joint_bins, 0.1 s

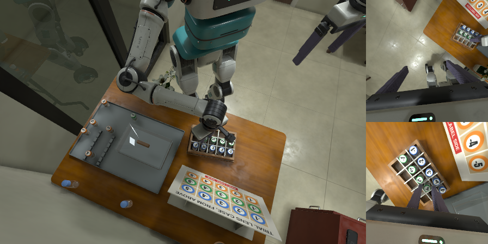R joints 52 42 -59 98 -116 97 34, 469 -235 70, 0 0 -100, 20 -98 0, 32. L joints 106 32 -74 97 -72 112 -109, 420 133 379, 0 0 -100, 0 -100 0, 128. Torso joints 366. Base. Camera 652 -419 852, -34 15 -93, 38 93 1

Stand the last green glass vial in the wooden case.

129 136 132 137 134 132 129 63 128 128 128 128 128 128 128 255 128 128 128 128
